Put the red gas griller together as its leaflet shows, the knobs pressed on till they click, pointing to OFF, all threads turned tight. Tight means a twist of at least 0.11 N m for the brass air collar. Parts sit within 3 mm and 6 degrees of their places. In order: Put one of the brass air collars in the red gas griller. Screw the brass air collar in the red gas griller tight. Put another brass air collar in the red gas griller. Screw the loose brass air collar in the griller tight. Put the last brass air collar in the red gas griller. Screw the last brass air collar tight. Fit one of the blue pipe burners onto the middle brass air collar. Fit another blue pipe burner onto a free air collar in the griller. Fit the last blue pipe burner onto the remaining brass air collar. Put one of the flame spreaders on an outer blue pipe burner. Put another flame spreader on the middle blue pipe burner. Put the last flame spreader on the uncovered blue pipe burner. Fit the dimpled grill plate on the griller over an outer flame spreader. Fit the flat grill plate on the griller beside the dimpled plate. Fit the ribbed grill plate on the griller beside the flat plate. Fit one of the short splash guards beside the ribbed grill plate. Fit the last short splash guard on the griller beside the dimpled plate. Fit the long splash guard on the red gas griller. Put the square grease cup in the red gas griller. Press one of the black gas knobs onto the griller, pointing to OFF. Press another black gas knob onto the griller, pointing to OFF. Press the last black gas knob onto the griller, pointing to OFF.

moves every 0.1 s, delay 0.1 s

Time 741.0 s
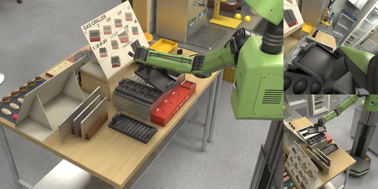C537 R514758629498599510575495566096t515496625i521615618m504615619r487615617e566712583

R490502539499483500500t499538500i501478506
R491508536499484501500
R494517526500488502500
R497523512500493503500
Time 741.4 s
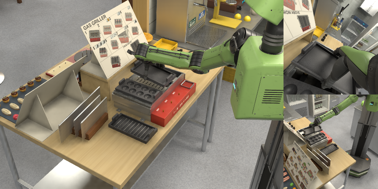C537 R510760643497600507559496580096t515496625i521615618m504615619r488615617e564708586

R500517503500497502500
hold
hold
hold
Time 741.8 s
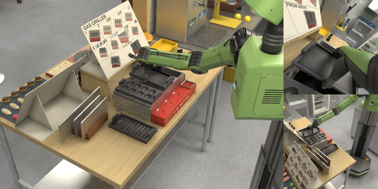C537 R509767647494600506554498584096t515496625i521615618m504615619r488615617e563708585

hold
R499499500500498500500
R499501501500497500500
R499502500t501538500i499479506
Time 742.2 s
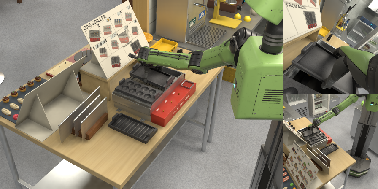C537 R509767647493600506553498585096t515496625i521615618m504615619r488615617e563708585

R500503500
R500503499500500501500
R501502499
R501501499
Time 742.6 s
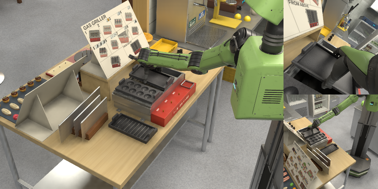C537 R509770647492600506552499585096t515496625i521615618m504615619r487615617e563708585

R501501499
R501500498
R503499498
R503498497501500499500
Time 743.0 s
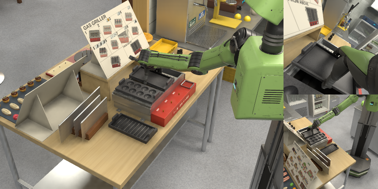C537 R509771647492600506552499585096t515496625i521615618m504615619r487615617e563709584

R503497497
R502498498500500499500
R502500499499501499500
R502500499498501499500
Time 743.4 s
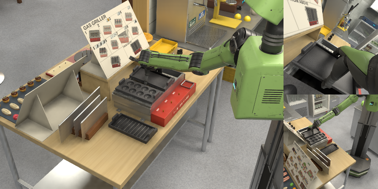C537 R510771647493600506552498586096t516496625i521615618m504615619r488615617e564709584

R501500499
R501500499499500499500
R501502499498500499500t500528502i500484506m500492502r500496501
Rt500509501i500495502m500497500r500499500
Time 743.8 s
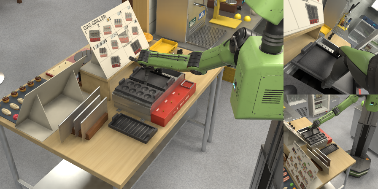C537 R510772647494600504552500585096t516496625i521615618m504615619r488615617e562708584

R502500499t500499500i500501500m500501500r500501500
R502500500t500498499i500502498m500502498r500502499
R502500501t499497498i500503497m500504497r500504498
R502500501t501497498i500504496m500505496r500505496
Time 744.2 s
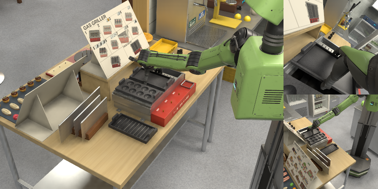C537 R510773647495600502552501585096t517493624i522617617m505616618r488616616e561708584

R502500501t499491497i500499502m499498503r500498502
R501500501t498491497i499499502m499498503
R501500501500500500500t498492498i499497503m500497503
R501499501t499496498i500499500m500501499
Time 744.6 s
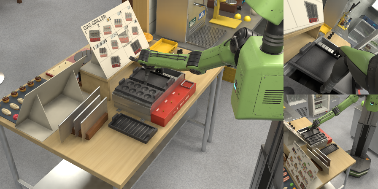C537 R511773648495600503552500585096t516485621i521618617m504618618r488617616e561708584

R501500501t500504501i500496502m500499500
R501500501t500498498m500497502
R501500501t500497499i500497502
R501499501
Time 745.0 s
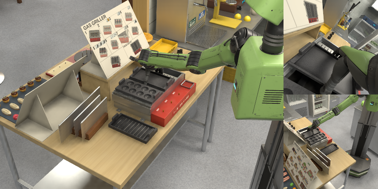C537 R511773648495600503552500585096t515484620i521615618m504616619r488615617e561708584

R501499501500500500500
hold
hold
hold
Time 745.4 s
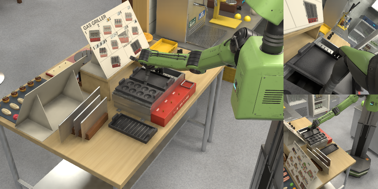C537 R512773649496600503552500585096t515480619i521614619m504614620r488615617e561707585

R498497502497502499500
R497494503493503497500
R496492503491504497500
R497493502492503498500
